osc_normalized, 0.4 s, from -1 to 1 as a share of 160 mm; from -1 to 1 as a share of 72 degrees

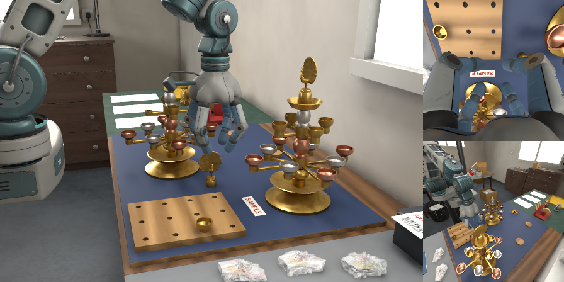R 505 -57 161, 0 0 -100, 71 70 0, 47, tips 0 -33 158, 33 0 158, 0 33 158, -33 0 158. Base. Camera 270 -872 460, 25 91 -33, 96 -27 0

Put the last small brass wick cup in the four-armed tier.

[-0.219, -0.488, -0.224, 0.000, 0.000, 0.000, 0.42, 0.000, 0.000, 0.000, 0.000, 0.000, 0.000, 0.000, 0.000, 0.000, 0.000, 0.000, 0.000, 0.000, 0.000, 0.000]
